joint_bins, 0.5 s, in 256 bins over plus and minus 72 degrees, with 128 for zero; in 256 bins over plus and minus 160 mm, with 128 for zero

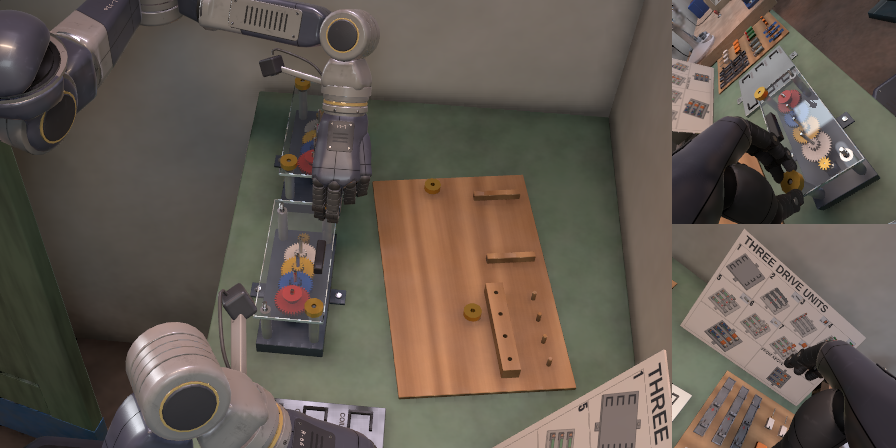R joints 43 84 -38 101 60 -115 35, 492 -239 305, 0 0 -100, 100 0 0, 96, tips 15 -12 123, 21 106 124, 4 106 125, -13 107 122, -28 104 102. L joints 68 84 -86 84 119 -83 -76, 444 282 101, 0 0 -100, 1 100 0, 15, tips 17 -31 124, 23 -63 126, 6 -60 125, -10 -41 57, -21 -41 52. Torso joints 546. Base. Camera 523 -634 1166, -5 64 -77, 100 9 1

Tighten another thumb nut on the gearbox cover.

128 129 128 128 128 128 128 255 128 128 128 128 128 128 128 128 128 128 128 128 128 128 128 101 135 122 104 131 91 66 1 128 122 123 127 132 126 128 132 127 129 126 127 128 128 128 126 128 128 128
